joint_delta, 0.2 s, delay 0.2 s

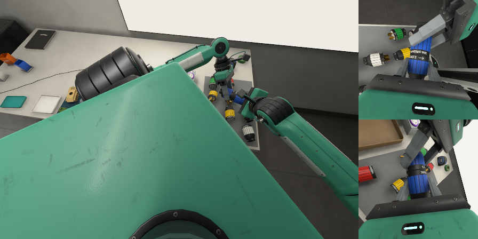R joints 66 12 -90 105 -138 52 -30, 497 194 180, 29 64 -71, 65 41 64, 49. L joints 11 39 -7 115 83 -95 154, 471 239 173, -1 -68 -74, -86 -37 35, 49. Torso joints 728. Camera 87 53 694, 21 35 -91, 85 -52 0

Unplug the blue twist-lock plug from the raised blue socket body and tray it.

R500500500501497501502490 L497505503496513493499490
